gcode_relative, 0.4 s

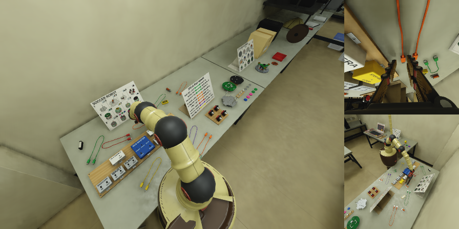R 698 -246 45, 5 -60 -80, 97 -15 17, 31. Base. Camera 36 138 1085, 44 -42 -80, -69 -72 0

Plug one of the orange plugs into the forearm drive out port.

G91 G1 X1.6 Y-2.7 Z-9.4 A-0.7 B0.1 C0.4 S30.9
